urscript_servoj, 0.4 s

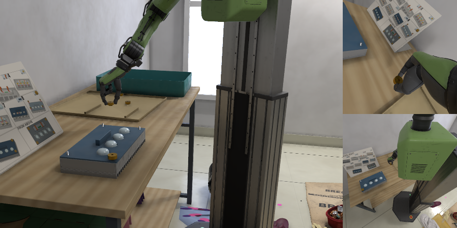R joints -48 60 120 -45 78, 279 -391 97, -2 0 -100, 93 -38 -2, 11, tips 14 30 125, 15 66 126, 7 45 62, -10 43 56. Torso joints 843. Base. Camera 1060 786 461, -66 -70 -28, -73 69 2
servoj([-0.8445, 1.0536, 2.0870, -0.7794, 1.3555])
rq_move(226)
set_thumb([0.014, 0.030, 0.125])
set_index([0.015, 0.066, 0.126])
set_middle([0.007, 0.045, 0.062])
set_ring([-0.010, 0.043, 0.056])
set_torso([0.843])
set_base([0.000, 0.000, 0.0000])

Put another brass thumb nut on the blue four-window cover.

servoj([-0.8453, 1.0545, 2.0878, -0.7799, 1.3567])
rq_move(255)
set_thumb([0.016, 0.039, 0.122])
set_index([0.016, 0.057, 0.123])
set_base([0.000, 0.000, 0.2184])
